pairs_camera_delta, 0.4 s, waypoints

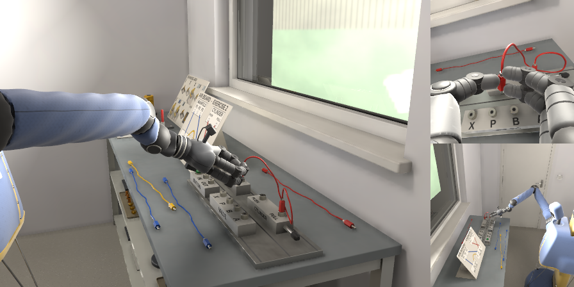R 72 71 1137, 84 32 45, 25 50 -83, 4, tips 0 -15 160, 15 9 161, -15 13 161. Base. Camera 538, -1 -96 -27

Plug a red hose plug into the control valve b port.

position x=-8 y=+43 z=-1 rotation rx=-3.9 ry=-6.3 rz=-12.1 grip=-4 thumb thumb_x=+0 thumb_y=+18 thumb_z=-11 index index_x=+0 index_y=-13 index_z=-8 middle middle_x=+0 middle_y=-15 middle_z=-8 | base forward=+0 left=+0 turn_left=+0.0
